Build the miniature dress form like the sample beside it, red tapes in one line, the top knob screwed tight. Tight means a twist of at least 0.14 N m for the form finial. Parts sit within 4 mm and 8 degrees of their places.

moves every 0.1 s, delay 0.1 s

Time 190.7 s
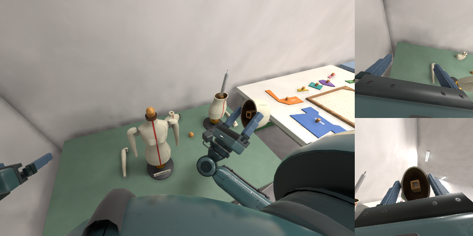C545 R556570334558435548522455413072e580612257 L387597300477557579596500528110e409606194 E479545

R490449500519520474500e508492538
R490453500520521476500
R488457500521523477500
R486460501522524478500
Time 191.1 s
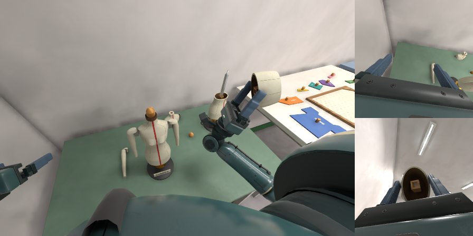C545 R552549333537408511481481404072e583609272 L387597300477557579596500528110e409606194 E479545

R485465501522523480500
R485469502523523481500
R485474502524524482500
R484478503526524484500
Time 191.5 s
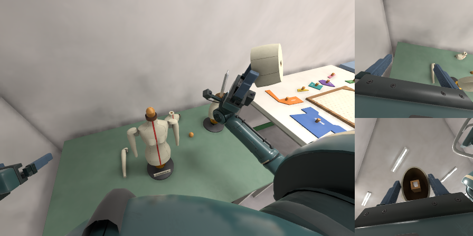C545 R546533333506404472449521417072e585602288 L387597300477557579596500528110e409606194 E479545

R483483503527523485500
R483487504527522486500
R483492504528521487500
R483495505529521488500
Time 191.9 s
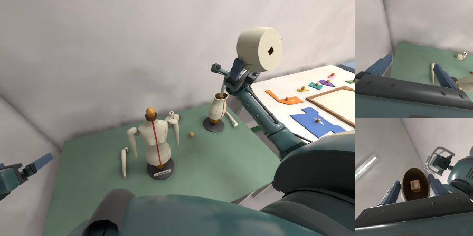C545 R540526334476421444436556448072e587591302 L387597300477557579596500528110e409606194 E479545

R483499506531520488500
R484503507531519488500
R485508508532518489500
R485512508532518490500
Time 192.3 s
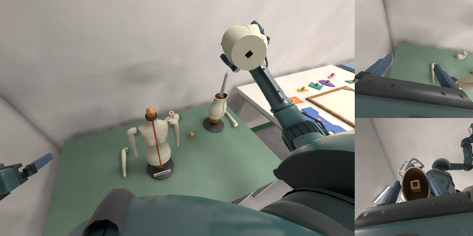C545 R533525337443461428440580504072e588579312 L387597300477557579596500528110e409606194 E479545

R486515509533516490500
R487519510534515489500
R487523511534514489500
R487527511534514489500
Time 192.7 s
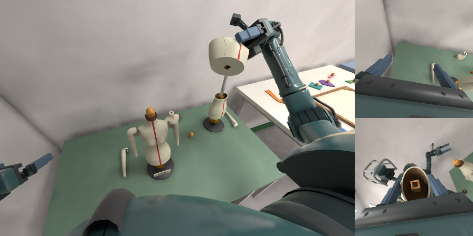C545 R526531341423504436458573554072e590571316 L387597300477557579596500528110e409606194 E479545

R488531511535512489500
R490535512535511488500
R491537513535510488500
R492536513534510488500
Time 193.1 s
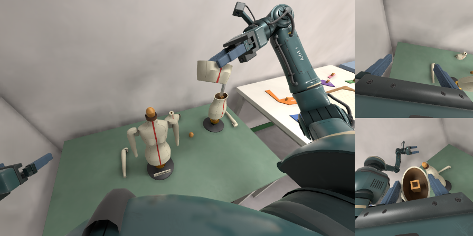C545 R521544345417542463480540590072e595568314 L387597300477557579596500528110e409606194 E479545

R493530511528508491500
R495521507520506494500
R498511504510503496500
hold
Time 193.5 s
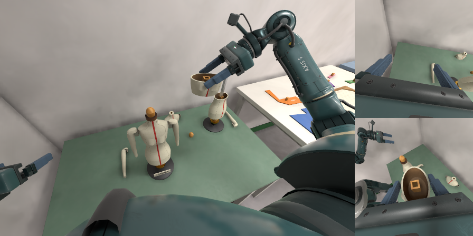C545 R518556350422562495495502600072e601569309 L387597300477557579596500528110e409606194 E479545

hold
hold
hold
B499499501
B498496503
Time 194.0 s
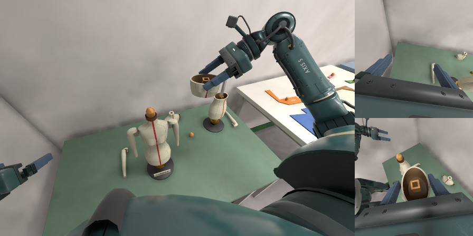C545 R518557350423563497496500600072e601569308 L387597300477557579596500528110e409606194 E479545

B497492505
B496489507
B494486509
B493484511
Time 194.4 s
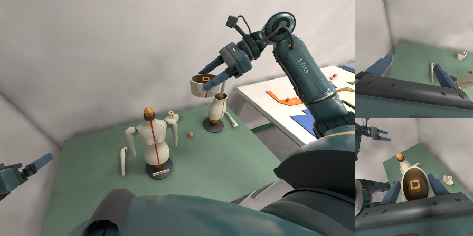C545 R518557350423563497496500600072e600569308 L387597300477557579596500528110e408606195 E479545

B491481512
R500500500 B490478514
B489475516
B489473518
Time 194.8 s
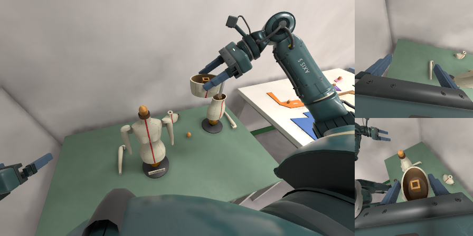C545 R518557350423563497496500600072e600569308 L387597300477557579596500528110e407606195 E479545

B488471519
B487468521
B486466522
B485464523
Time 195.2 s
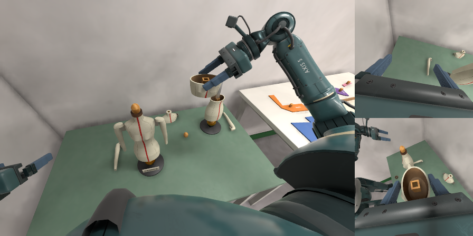C545 R518557350423563497496500600072e600569308 L388598300477557579596500528110e407606195 E479545

B484463524
B484462525
B484461526
B483460526
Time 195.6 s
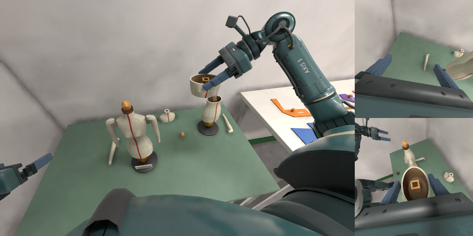C545 R518557350423563497496500600072e599569308 L387597300477557579596500528110e406606195 E479545

B483459527
B482458527
B483458528
B483458527
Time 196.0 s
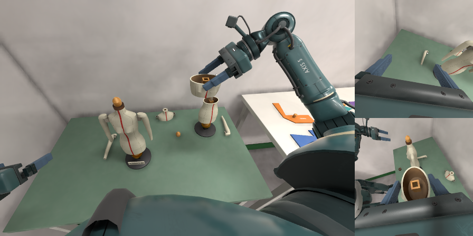C545 R518557350423563497496500600072e599569308 L387597300477557579596500528110e406606195 E479545

B483458527
B482459527
B483460527
B484461526
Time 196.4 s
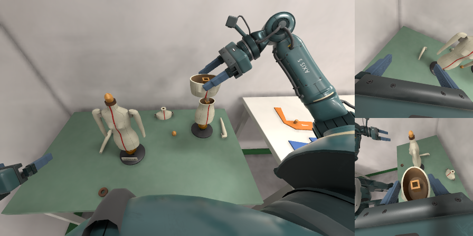C545 R518557350423563497496500600072e601569309 L387597300477557579596500528110e409606194 E479545

B484462525
B485463524
B485465522
B486467521
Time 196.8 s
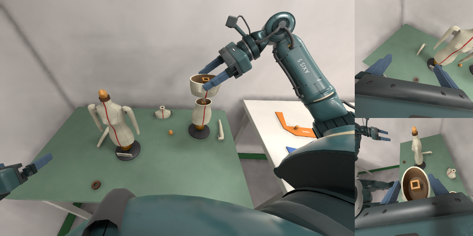C545 R518557350423563497496500600072e601569309 L387597300477557579596500528110e409606194 E479545

B487469520
B488471519
B489474518
B490476516
